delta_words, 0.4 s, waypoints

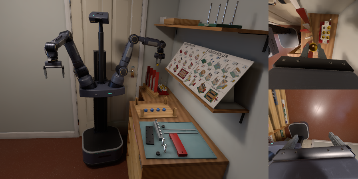R -587 423 1233, 0 100 0, -96 0 -29, 110. L 292 405 1849, -6 97 23, 100 4 8, 29. Base. Camera 772, 2 37 93, 100 -7 0

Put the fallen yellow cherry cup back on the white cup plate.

R right 0 tipaway 0 L right 47 down 5 away 64 tipaway 3 ccw 33 close 3 B500500500
